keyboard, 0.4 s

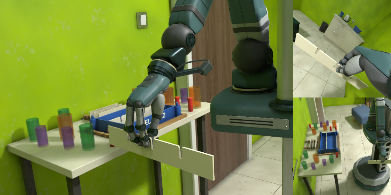R -19 229 615, -7 99 -12, -74 -13 -66, 0, tips 16 40 124, 21 53 125, 4 54 125. Base. Camera 411, -2 22 98, 100 8 0

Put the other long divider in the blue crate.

> r1 w1 B -22 3 -13.8
